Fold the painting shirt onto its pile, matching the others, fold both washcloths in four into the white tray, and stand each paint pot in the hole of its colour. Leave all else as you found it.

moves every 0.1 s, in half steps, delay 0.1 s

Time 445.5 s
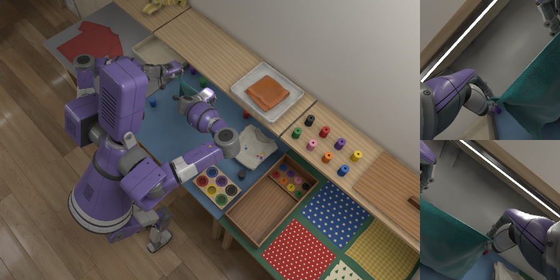C562 R500842484520595524563469571000t515539625i521552626m504549626r487547622e519784396 L462843523514595530425529441001t516458622i520441625m504443624r488447622e361802501

R500510497499500502500 L500528497499500502500
R501510496497500500500 L501522496
R503510490497500500500 L503516490499500502500
R504510483499500502500 L506512482499500502500
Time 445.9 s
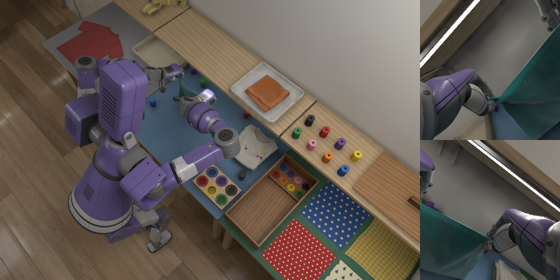C562 R500844484519596522564470571000t515539625i521552626m504549626r487547622e519784396 L462849522513595529424528441001t516458622i520441625m504443624r488447622e362804501

R506510475498500503500 L506508475499500502500
R505508469 L504508471498500503500
R498506472498500503500 L498506472
R491504474496500502500 L491506474498498503500e500496503
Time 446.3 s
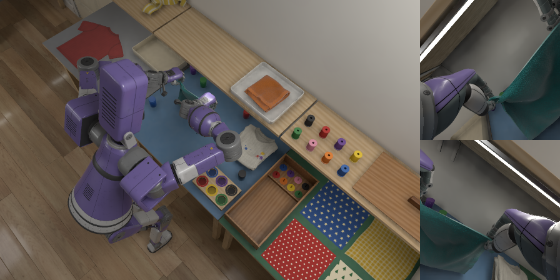C562 R501846479518596521564472572000t515539625i521552626m504549626r487547622e521785393 L463851518512595528424527441001t516458622i520441625m504443624r488447622e364805501

R486504478496500502500e503496495 L487504476497498505500
R485502477496500502500e503492495 L483502478497500505500
R483502478497500505500e501494496 L481502479495500504500
R481502479 L481502482
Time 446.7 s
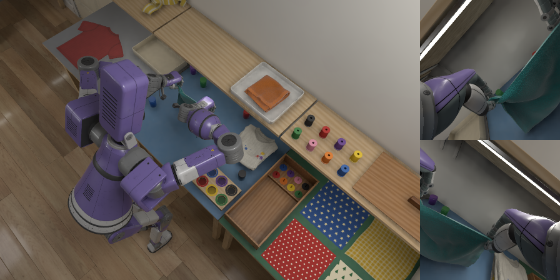C562 R499847474516597519564475572000t515539625i521552626m504549626r487547622e522785391 L461852513509596526424523440001t516459622i520441625m504443624r488447622e364805501

R480504480496502502500 L482502480498500503500
R481506482496500502500 L481506482498500503500
R483502486496500502500 L483502486498500503500
R489502487 L487502488
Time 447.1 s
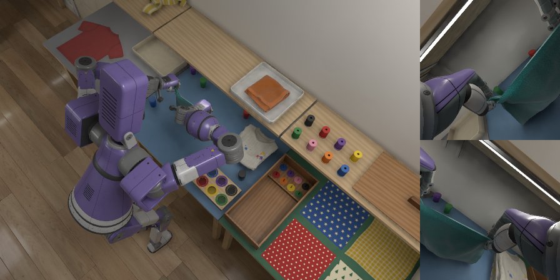C562 R495848470514598517565478573000t515539625i521552626m504549626r487547622e522785391 L457852509507597524423521439001t516459622i520441625m504443624r488447622e361804500

R492502494 L494500491499500502500
hold
R500500500
hold
